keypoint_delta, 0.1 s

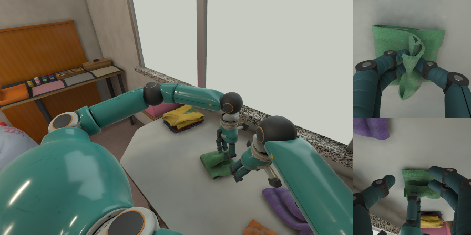R 189 470 367, 0 94 34, -96 10 -28, 50, tips 0 -34 145, 12 33 146, -12 33 146. L 156 533 501, 0 100 -1, 28 -1 -96, 5, tips 0 11 143, 12 -11 146, -12 -12 146. Base. Camera 598, -4 56 83, 100 8 0

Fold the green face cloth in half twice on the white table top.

R500500500496500499504500501t500500500i500500500m500500500 L499502503499500505502500495t500493497i500506498m500506497
